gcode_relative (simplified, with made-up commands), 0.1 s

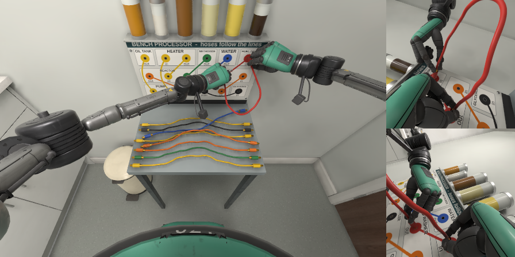R 637 -212 246, 72 38 -59, 4 82 57, 0, tips 16 37 124, 16 54 126, 6 44 73, -10 40 65, -21 39 58. L 637 -124 169, 68 -36 -64, -10 82 -57, 0, tips 15 -38 125, 16 -55 127, 6 -44 72, -10 -40 64, -21 -40 57. Base. Head 0 50. Camera 102 0 579, 60 0 -80, 0 -100 0

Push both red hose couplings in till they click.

T1 G91 G1 X0.6 Y0.3 Z0.3
T1 M100 (thumb) 0.6 1.8 -1.6
T1 M100 (index) 0.9 -2.0 -1.6
T1 M100 (middle) 0.0 0.1 -1.4
T1 M100 (ring) 0.0 -0.3 -1.3
T1 M100 (little) 0.1 0.0 -1.3
T2 G91 G1 X2.1 Y0.1 Z0.2
T2 M100 (thumb) 0.3 -1.2 -0.5
T2 M100 (middle) 0.0 0.0 -1.2
T2 M100 (ring) 0.0 0.0 -1.7
